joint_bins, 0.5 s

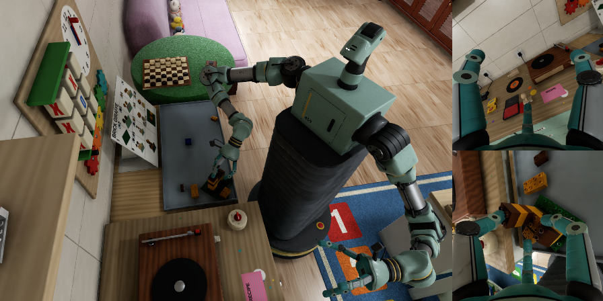R joints 65 53 -111 137 24 -82 -68, 435 -187 104, 67 21 -71, -67 -22 -71, 62, tips 0 -49 147, 29 17 146, -30 17 146. L joints -16 44 38 122 -91 55 -142, 448 379 348, 84 -53 -7, -53 -85 3, 142, tips 0 82 147, 71 -41 147, -71 -41 147. Torso joints 373. Base. Camera 802 336 1138, -36 -47 -80, -82 57 3

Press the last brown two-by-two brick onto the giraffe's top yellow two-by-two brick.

123 124 129 120 124 133 127 96 128 140 125 128 128 128 128 128 128 131 129 124 126 127 127 129 255 128 128 128 128 128 128 128 128 128 128 128 128 128
